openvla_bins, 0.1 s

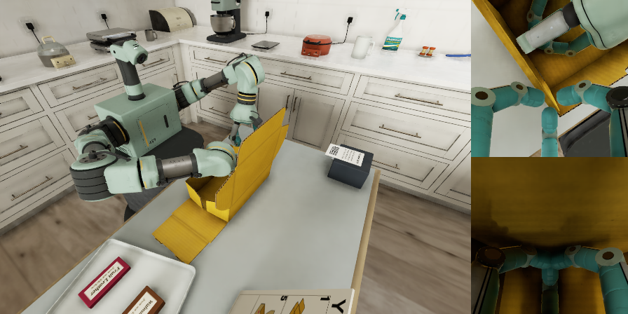R 56 50 767, 43 19 88, -48 -78 40, 0, tips 0 -5 131, 4 5 132, -6 4 132. L 18 -45 757, -11 88 47, -58 33 -75, 15, tips 0 17 133, 12 -7 133, -13 -8 133. Base. Camera 555, -1 -76 -64

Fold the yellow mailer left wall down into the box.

128 128 128 128 128 128 30 128 128 128 128 128 128 128 128 128 127 130 127 129 129 127 11 128 127 128 127 129 128 129 129 128 128 128 128
